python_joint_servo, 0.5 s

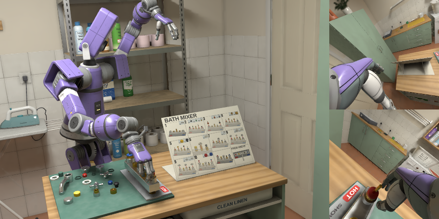R joints 59 26 -17 58 14 -69 29, 633 -371 109, 0 0 -100, 89 -46 0, 37, tips 15 21 125, 23 72 125, 6 73 125, -10 40 66. L joints 16 133 35 95 126 -83 28, 347 278 617, 0 0 -100, -100 0 0, 96, tips 15 12 123, 21 -106 124, 4 -106 125, -13 -107 122. Torso joints 525. Base. Camera 1444 -1407 704, -54 80 -24, 84 54 -7
right.servo_j([1.024, 0.451, -0.301, 1.017, 0.240, -1.205, 0.498])
right.gripper.move(0.037)
right.move_thumb(0.015, 0.021, 0.125)
right.move_index(0.023, 0.072, 0.125)
right.move_middle(0.006, 0.073, 0.125)
right.move_ring(-0.010, 0.040, 0.066)
left.servo_j([0.286, 2.329, 0.616, 1.663, 2.192, -1.445, 0.485])
left.gripper.move(0.096)
left.move_thumb(0.015, 0.012, 0.123)
left.move_index(0.021, -0.106, 0.124)
left.move_middle(0.004, -0.106, 0.125)
left.move_ring(-0.013, -0.107, 0.122)
torso.move(0.525)
base.move(0.000, 0.000, 0.000)

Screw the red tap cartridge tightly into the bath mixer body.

right.servo_j([1.054, 0.373, -0.337, 0.992, 0.173, -1.218, 0.561])
right.gripper.move(0.038)
right.move_thumb(0.015, 0.020, 0.125)
right.move_index(0.024, 0.073, 0.126)
right.move_middle(0.006, 0.073, 0.126)
left.servo_j([0.283, 2.331, 0.616, 1.662, 2.192, -1.444, 0.485])
